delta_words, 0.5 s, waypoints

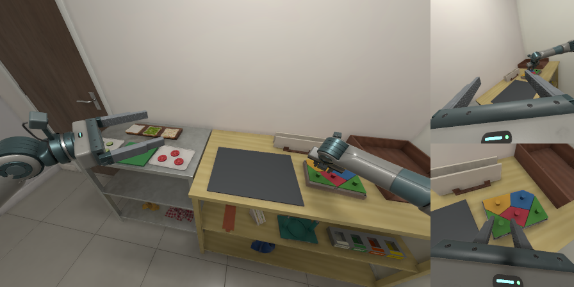R 511 549 520, 44 79 44, 70 0 -71, 46. L -183 237 379, 82 7 57, 56 13 -82, 128. Camera 668, 0 61 79, 100 0 0

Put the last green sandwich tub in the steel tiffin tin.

R left 17 up 67 near 17 tipaway 0 L right 0 tipaway 0
